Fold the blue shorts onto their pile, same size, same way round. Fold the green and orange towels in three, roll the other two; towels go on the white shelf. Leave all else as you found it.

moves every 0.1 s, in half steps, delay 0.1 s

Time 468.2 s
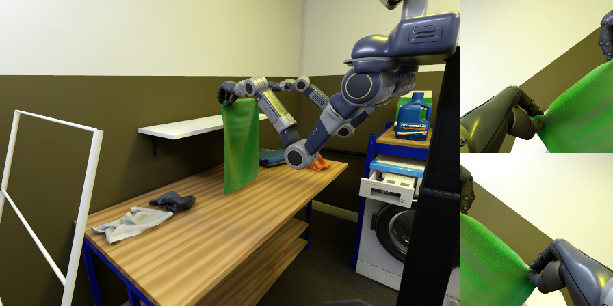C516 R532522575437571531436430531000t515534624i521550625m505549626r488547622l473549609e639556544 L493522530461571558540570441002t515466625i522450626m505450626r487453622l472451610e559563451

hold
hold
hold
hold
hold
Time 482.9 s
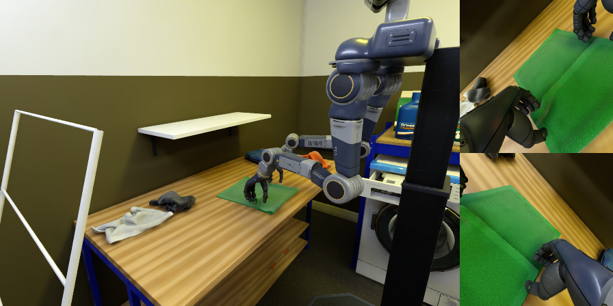C516 R553630554512599494411514544042t515518625i521575625m504575625r488575622l472578609e645577524 L525629500510599490568486428043t515482624i521424625m504424625r488425622l473422609e582581421

R467494522504500509500 L459496528508500507500
R465490523503500508500 L457492529505500506500
R467484522504500505500 L455488531504500505500
R468480524504500505500 L455484531505500504500
R467480522502500506500 L455482531505500504500
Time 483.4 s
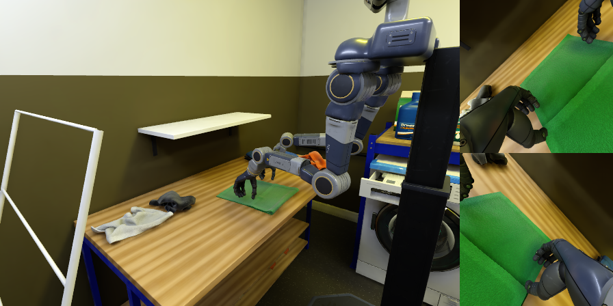C516 R544627561506600497410507544042t515518625i521575625m504575625r488575622l472578609e640574531 L513627509505600495569493428043t515482624i521424625m504424625r488425622l473422609e575580430

R467480522502500506500 L458482531504498505500
R466480525504500505500 L458482531504500505500
R465480526504500505500 L458482531504500505500
R466480525502500506500 L461480529505500504500
R471480521 L465480526
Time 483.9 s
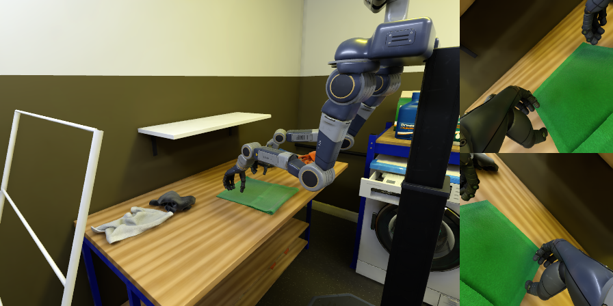C516 R533622568502600499410502544042t515518625i521575625m504575625r488575622l472578609e632569537 L501622518501600499569498428043t515482624i521424625m504424625r488425622l473422609e567578439

R477484517502500503500 L471484519502500503500
R484488512 L481486514502500503500
R492492506 L492492506
hold
hold
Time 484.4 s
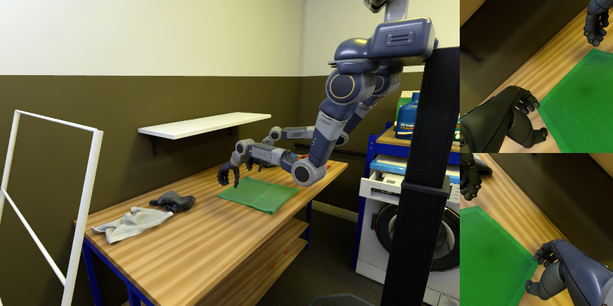C516 R529620571500600500410500544042t515518625i521575625m504575625r488575622l472578609e628566539 L496620521500600500569500428043t515482624i521424625m504424625r488425622l473422609e563576442

hold
R502504499 L502504499
R502516499e499514506 L502516499e501516504
R502532499e501532504 L502532499e501534504
R503540500e500542503 L502540499e500542503
R502536499e498538501 L502536499e498538504
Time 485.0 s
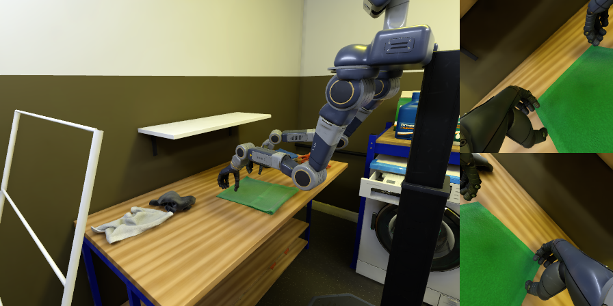C516 R529626572500600500410500544042t515518625i521575625m504575625r488575622l472578609e629572540 L496626521500600500569500428043t515482624i521424625m504424625r488425622l473422609e564582442

R502524499e498526501 L502524499e497528502
hold
hold
hold
hold
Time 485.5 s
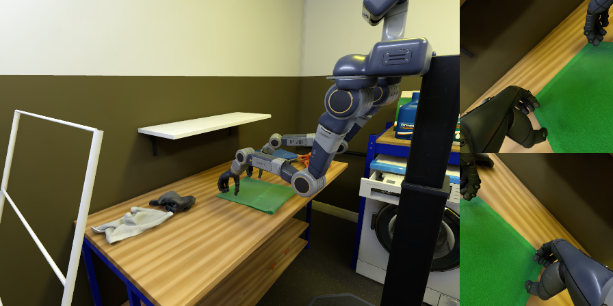C516 R529629572500600500410500544042t515518625i521575625m504575625r488575622l472578609e629576540 L496629521500600500569500428043t515482624i521424625m504424625r488425622l473422609e564586442

hold
R494498502500502500500 L494498505
R486498508 L487498512500498500500
R481500514500502500500 L479500518499498498500
R477502519499504498500 L474502522499498498500
R474504519499504498500 L474504522499496498500
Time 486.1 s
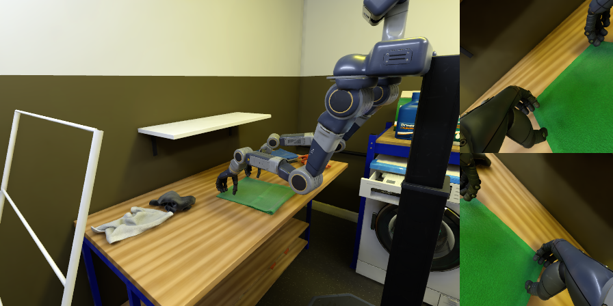C516 R526630574501600500411501545042t515518625i521575625m504575625r488575622l472578609e623572542 L492630525501600499570499428043t515482624i521424625m504424625r488425622l473422609e559583447

R474506519499504498500 L475506521499496498500
R477508517499506498500 L476508518499498498500
R478508514499506498500 L478510514497496500500
R484516509 L487518510
R490524507499502498500 L492524506500498500500
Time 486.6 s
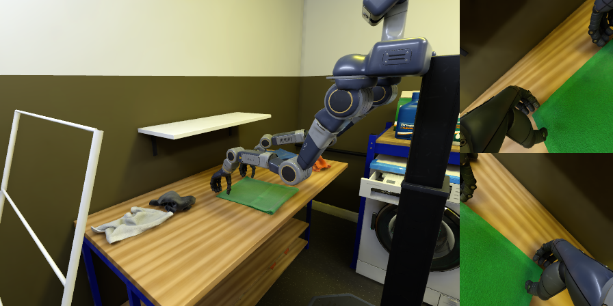C516 R519632579503600498413503549042t515518625i521575625m504575625r488575622l472578609e613565542 L485632530503600497572496431043t515482624i521424625m504424625r488425622l473422609e553578454

R497524502 L498522501
R502514499 L502516499500498500500
R503508498 L502508499t500499500r500502500l500503500
L503506498t500492499i500503500m500501500r500505500l500505500
Lt501486498i500506500m500503500
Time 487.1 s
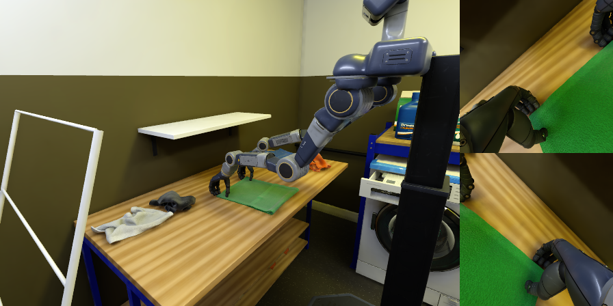C516 R518637580503600497413504550042t515518625i521575625m504575625r488575622l472578609e609563541 L484636531503600498573496432043t515482624i521425625m504424625r488426622l473424609e552577455

Rm499500500 Lt501485497i500507499m500504499l500503500
Lt501492499m500504500r500503500l500503500
Lt500499500i500503500r500503500l500504500
Rt500501500i500501501 Lt500503502i500500501r500503500
Lr500503500l500503500
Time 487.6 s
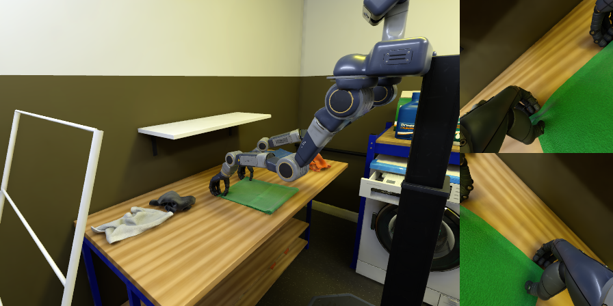C516 R517637580503600497413504550042t515518625i521575625m504575625r488575622l472578609e609563541 L484637531502600498573497432024t516469622i521432624m504429625r488432622l473430609e552577455

Rt500506500i500496501m500496501r500495500l501494500 Lt500499500i500502500m500503500
R506504498502502499500i500494500m501495500 Lt501488497i500507499m500506499r500503500l500503500
R506504498t500506500i500493500m501495500r500495500l500494500 Lt502479493i500513497m500508498
Rt500505500i500492500m500494500r500495500l500495500 Lt502479492i500512496m500507498r500503500l500503500
Rt500505500i500493500m500495500r500495500l500495500 Lt501485494i499510497m500506499r500503500l500503500
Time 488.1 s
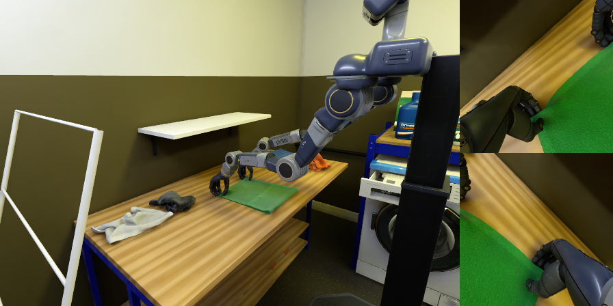C516 R517637580503600498414504551032t515522625i521570626m504570625r488570622l472571609e609564541 L484637531503600498573496432005t517458620i521439623m504436624r488436622l473434609e552577455

Rt500506500i500492499m500495500r500495500l500495500 Lm500505499r500503500l500504500
Rt500506500i500491499m500494500r500495500l500495500 Li499510497m500505499r500503500
Rt500507500m500495500r500495500l500495500 Lt501487495i500511497m500505499r500503500l500503500
Rt500502500i500494500m500494500r500495500l500495500 Li500512497
Rt500501499i500494500m500494500r500495500l500495500 Lt501486494m501505499r500502500l500502500
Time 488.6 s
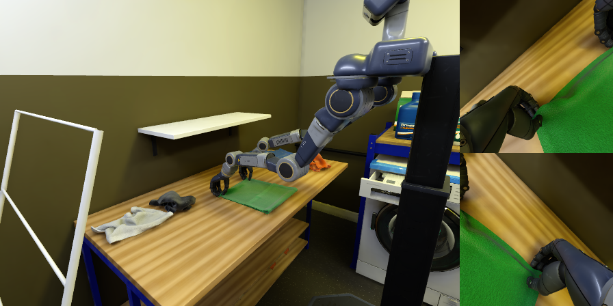C516 R518637580504600498414504551018t515527625i521559626m504561626r488562622l472562609e609564541 L484637531503600498573496432002t517457620i520439624m504439624r488441622l473439609e552577455

Ri500494500m500494500r500495500l500495500 Lt501485493i500513496m501506498r500502500l500502500
Ri500493499m500494499r500494500l500495500 Lt501484493i500513496r500502500l500502500
Ri500493499m500494500r500494500l500495500 Lm500506498
Ri500494499m500495500r500494500l500495500 Li499513495r500501500
Rm500495500r500494500l500495500 Lt501483492i499514495r500502500l500501500
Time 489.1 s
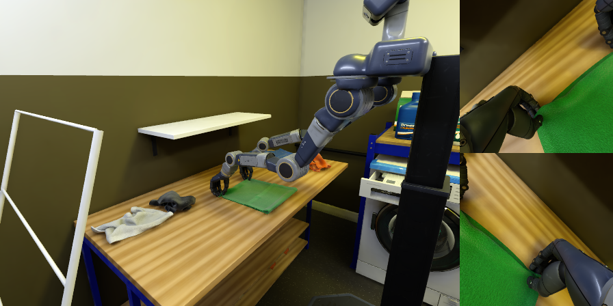C516 R518637580504600498414504551010t515526624i521551626m504551626r488553622l472554609e609564541 L484637531503600498573497432002t518457621i521440625m504441624r488443622l473441609e552577455

Rt501510498i499495498m500498498r500495500l501495500 Lm500506498
Rt502522494i498491496m500496497
Rt503532489i498487494m501494496 Lt501482492l499501500
Rt503531489i499487494
Rt504531488i499486493m501493497 Li499515495l500501500
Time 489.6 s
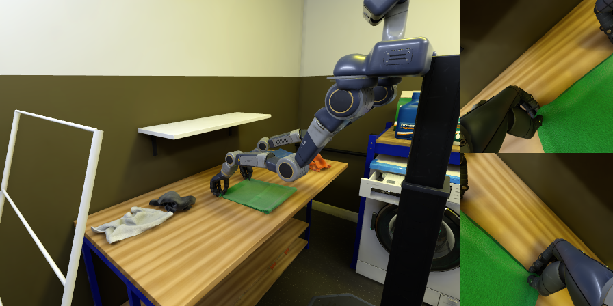C516 R518637580504600498414504551002t515530624i521546624m505548624r488547622l473549609e609564541 L484637531503600498573497432001t517457621i521440625m504442624r488445622l472443609e552577455

Lt501482492m501506498r500501500l500501500
hold
Rm499492496 Lt501481491m500507497l500501500
Li500516494
Rt504529488
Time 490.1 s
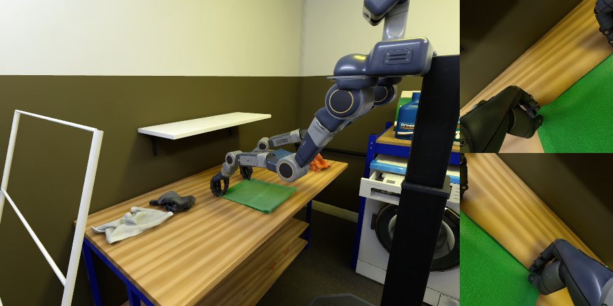C516 R518637580504600498414504551001t515532624i520548625m504548625r488547622l473549609e609564541 L484636531503600498573497432001t517457622i521440625m504442625r488446622l472444609e552577455

Rt504530488
Lr500501500
R504500499 L504502495
R508492497501498502500i499483492m502492496 L507494492500502500500
R512482493502496503500 L513484490501502502500
R519472489501494504500 L518470487502504503500t500480491
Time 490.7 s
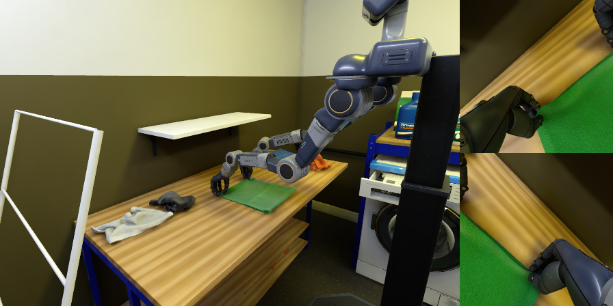C516 R518635579503600499413503549000t515534624i521549625m503547625r488547622l473549609e613566542 L485635530502600498573497431000t518457622i522441625m504443624r488447622l473444609e554578453

R524462482501494504500m502492496 L523462483502504503500l500501500
R527460480504496505500 L525460479505504504500i498516494
R529462479504496505500 L528460477506504505500
R531462477503498508500e546524498 L528462474505500506500i498517494m501507498
R534464475503500508500 L531464475504500505500
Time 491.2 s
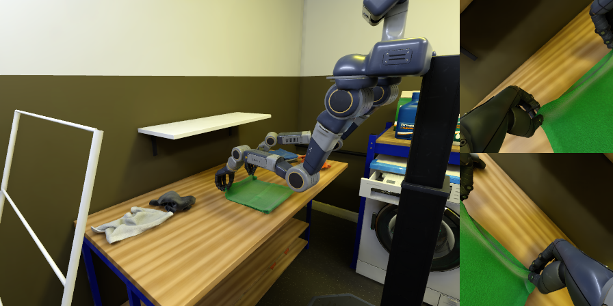C516 R525625574497600502411496546000t516534624i521549625m506548625r488547622l473549609e626574542 L492625525497600503571504429000t518457622i522440626m504443625r488447622l473445609e561584445

R537468473503500508500 L534468475506500505500t500480490r500501500l500501500
R537472473505500506500 L537472473506500505500t500479490i498517493
R539480471505500506500 L537480470505500506500
R540486470503498508500 L537486470506500508500
R540488470504498509500 L541488467508500507500i500518493m500507496
